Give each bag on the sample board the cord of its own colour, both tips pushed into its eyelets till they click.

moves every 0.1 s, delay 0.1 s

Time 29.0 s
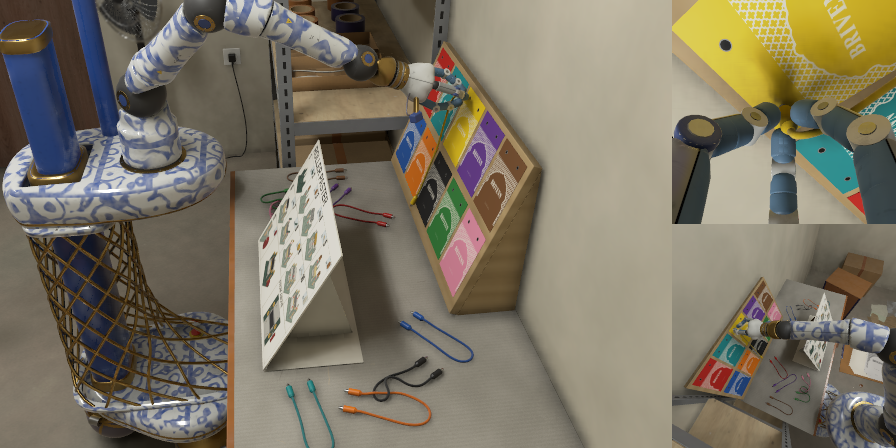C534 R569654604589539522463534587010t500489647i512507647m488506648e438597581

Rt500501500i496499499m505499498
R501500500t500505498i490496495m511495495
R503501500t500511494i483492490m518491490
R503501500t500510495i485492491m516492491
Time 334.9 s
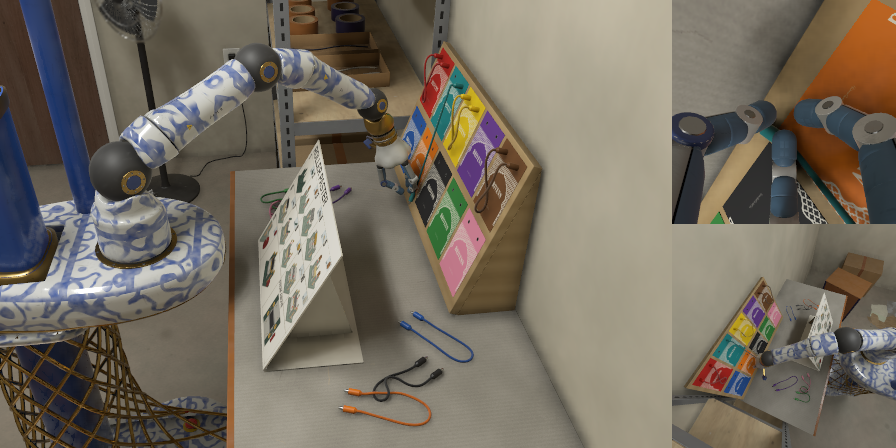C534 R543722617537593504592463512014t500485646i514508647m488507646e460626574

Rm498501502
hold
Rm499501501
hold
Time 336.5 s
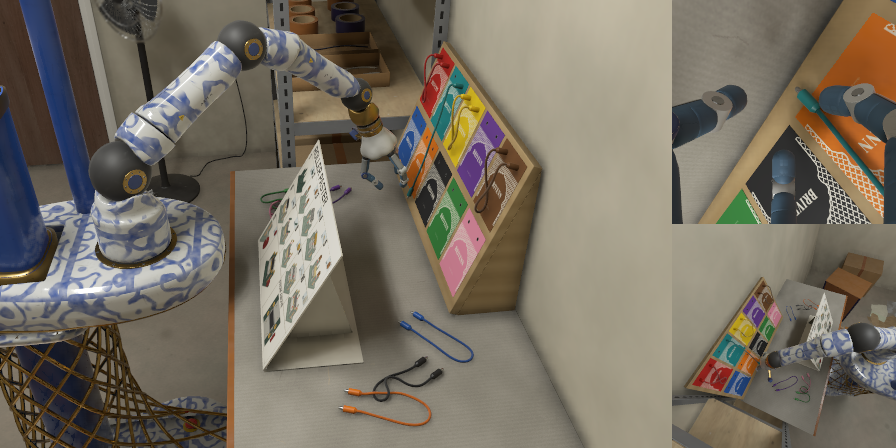C534 R534713616537593505592462512061t500461647i533519647m467519647e454614574

R512453501
R517452501500501500500
R517452502i501501500
R518453502
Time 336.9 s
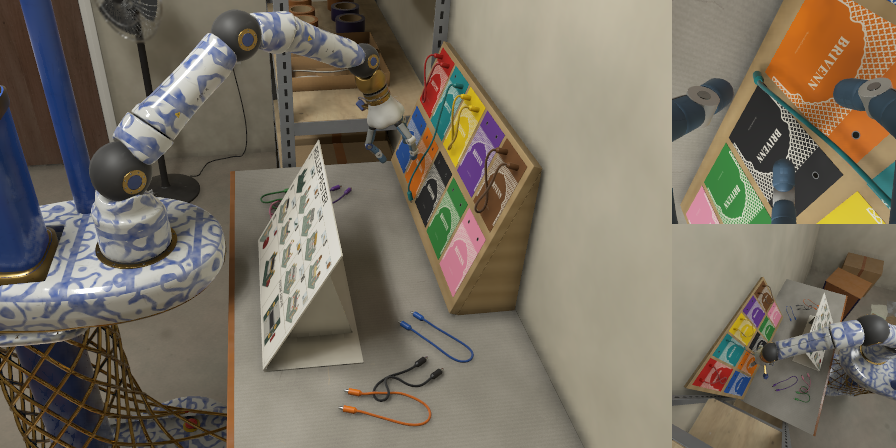C534 R539692616537593505592462512075t500454647i539522647m461523647e452608570

R519458502
R519476502
R517495502
R510502501
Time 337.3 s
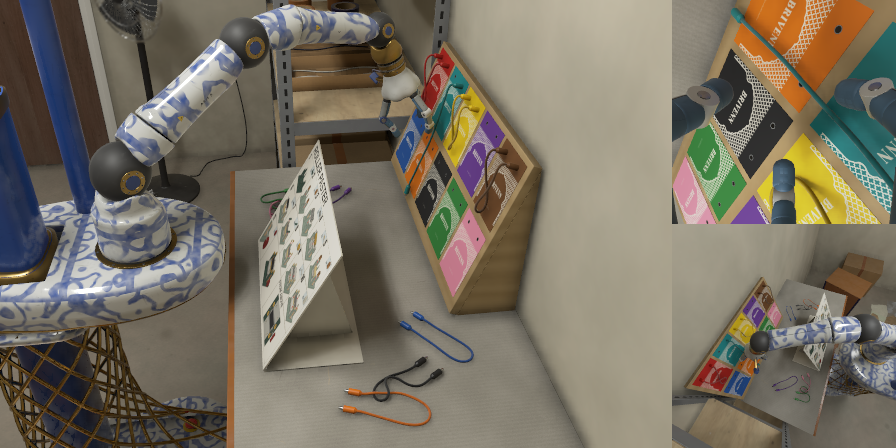C534 R547678617537593505592463512075t500454647i540523647m461523647e456611568

hold
hold
hold
hold
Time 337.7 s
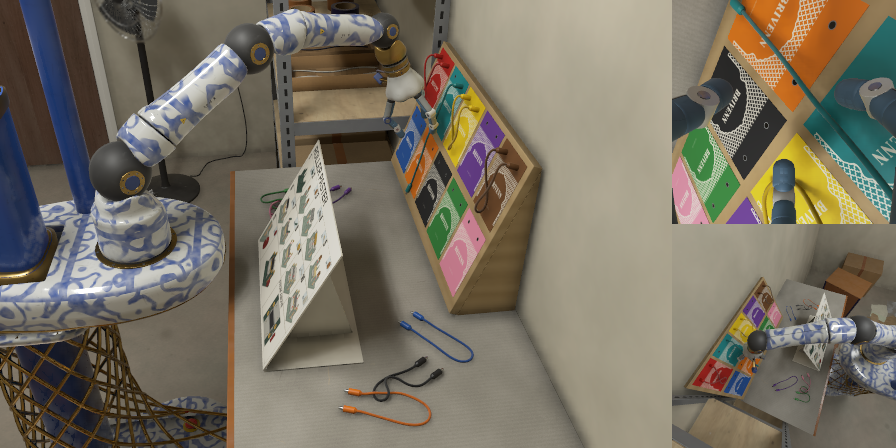C534 R548678617537593505592462512075t500454647i540523647m461523647e458614569

R500500500
hold
R500500501
hold
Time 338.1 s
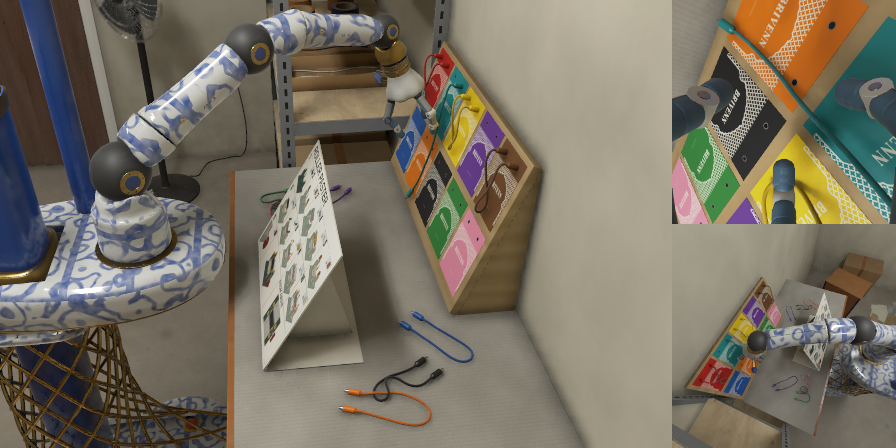C534 R548679617537593505592462512075t500454647i540523647m461523647e458614569

hold
hold
hold
hold
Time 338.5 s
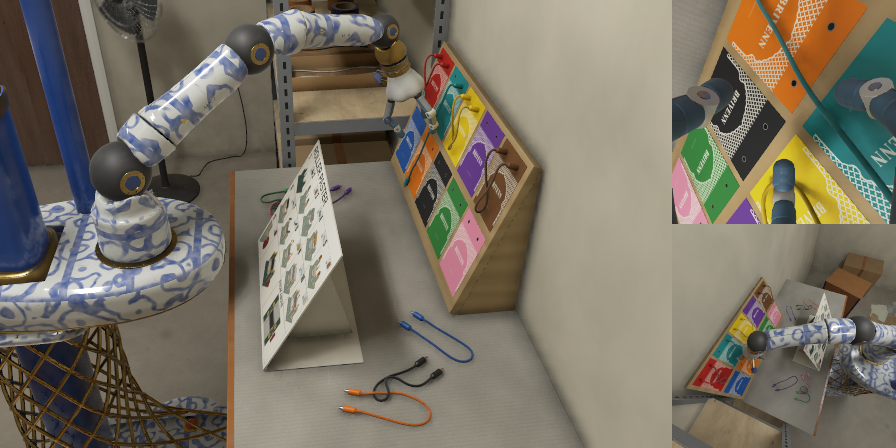C534 R548679618537593505592462512075t500454647i540523647m461523647e458614569

hold
hold
R508502501t500506500i496497500m505497500
R516504502t500511500i491495500m510495500
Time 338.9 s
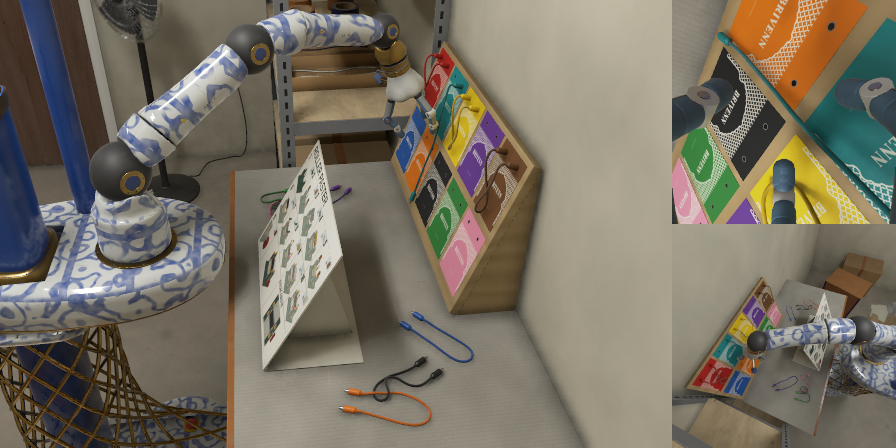C534 R549679618537593505592462512075t500454647i540523647m461523647e458614569

R517506502t500512500i489494500m511494500
R512506502t500513500i489494500m511494500
R505510500t500513500i489494500m511493500
R500514500t500513500i489494500m511493500
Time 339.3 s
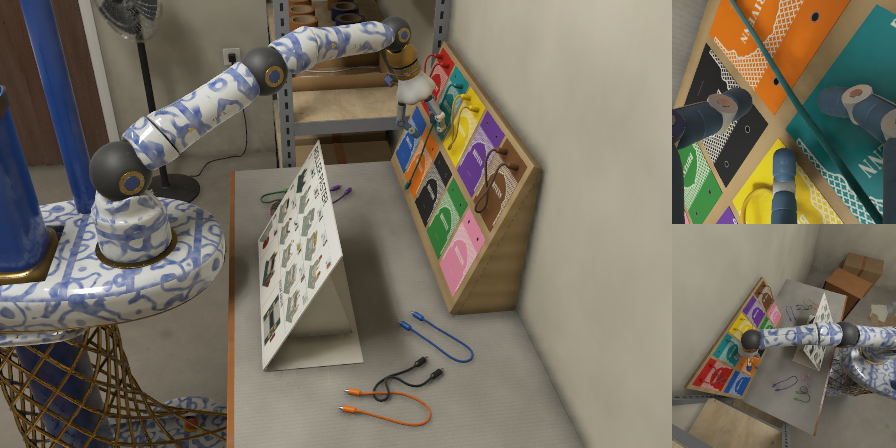C534 R555681618537593505592463512047t500469647i528516647m473516647e464626570

R497512500t500514499i489493499m512493499
R497509500t500507499i490494499m506497499
R498509499t500505500i495497500m506497500
R497511499t500502500i496498500m504498500
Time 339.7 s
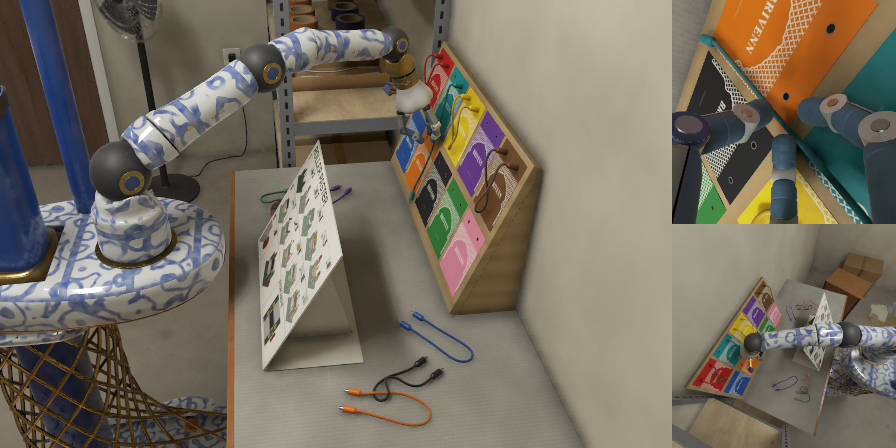C534 R554687618537593505592462512020t500483646i516509646m484509647e463624570

R496513500t500503499i497498498m504497498
R496513500t500501500i498499500m502499500
R496514499
R496515499
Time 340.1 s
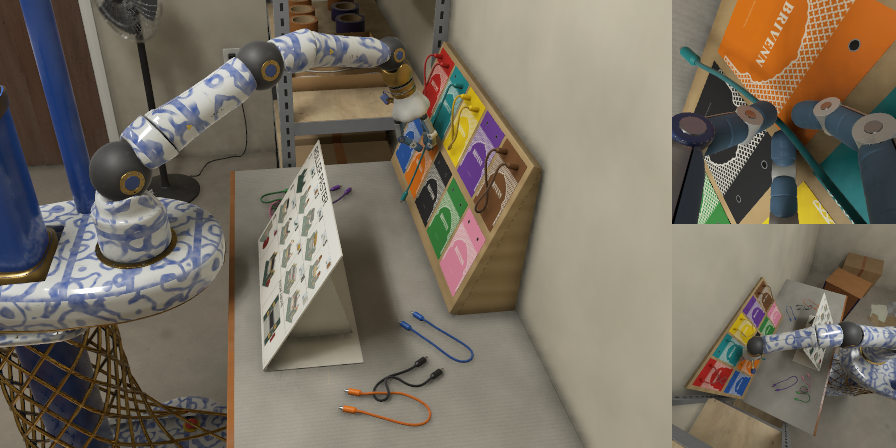C534 R552693618538593505592462512013t500486646i513507646m488507646e462623570

R495515500
R495516500
R495517499
R495517499
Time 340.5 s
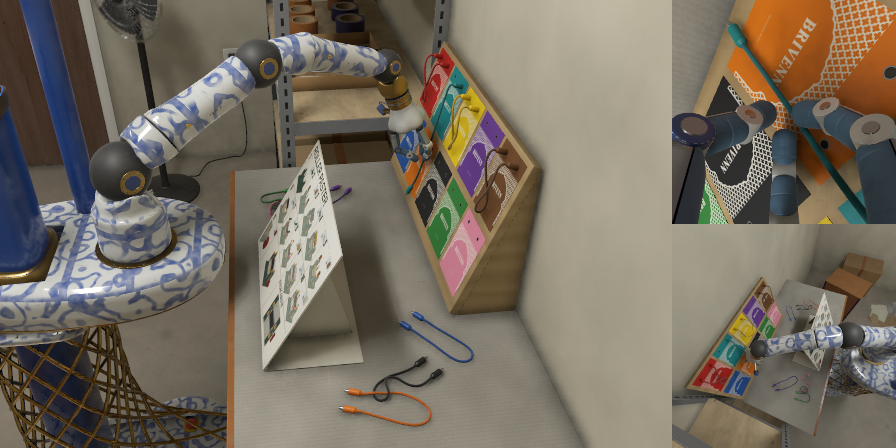C534 R550700618537593505592462512013t500485647i513507647m488507647e461622571

R495517499
R495517499
R495516499
R495516499
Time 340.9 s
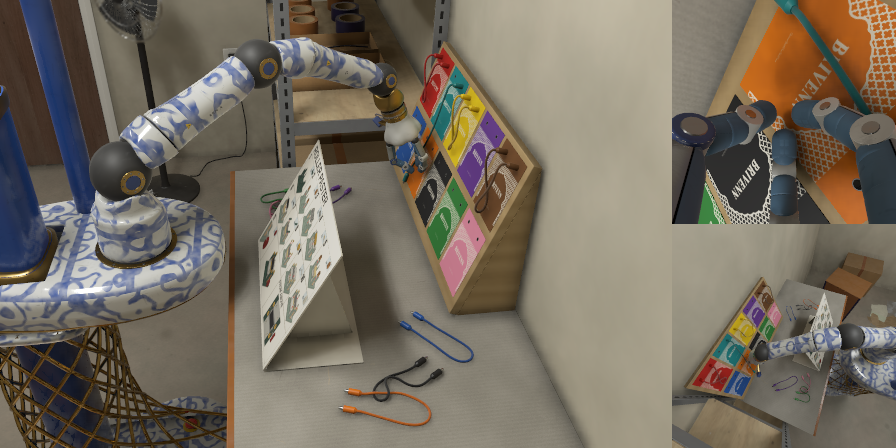C534 R548708618537593505592462512013t500485647i513508647m488507647e461623572

R495517499
R495517499
R495516499
R495515499
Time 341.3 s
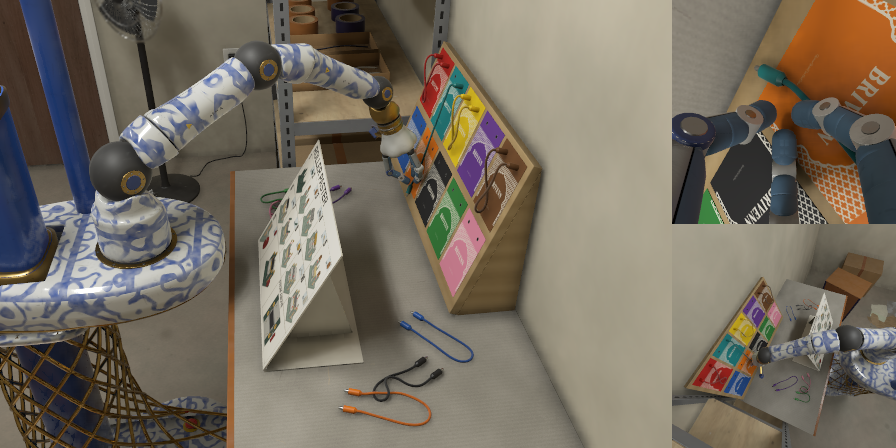C534 R546715617537593505592462512013t500485647i513508647m488507647e461624573

R496513500
R496511500
R496509499
R497507499
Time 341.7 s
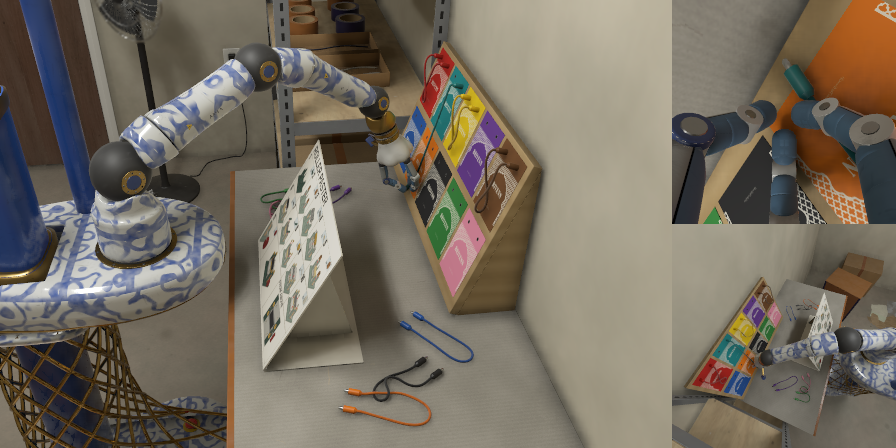C534 R544721617537593505592462512013t500485647i512507647m488507647e460625574

R499504500
hold
hold
hold
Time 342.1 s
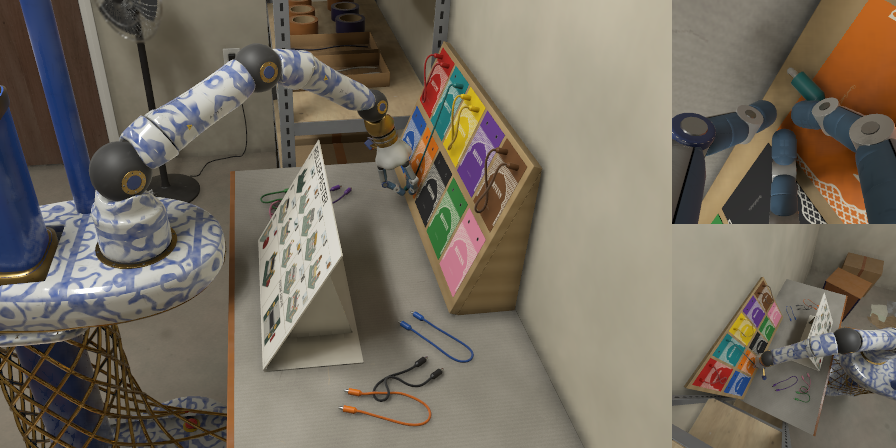C534 R544723617537593505592462512013t500485647i512507647m488507647e460626575

hold
hold
hold
R496498499t500498500i502501500m498501500
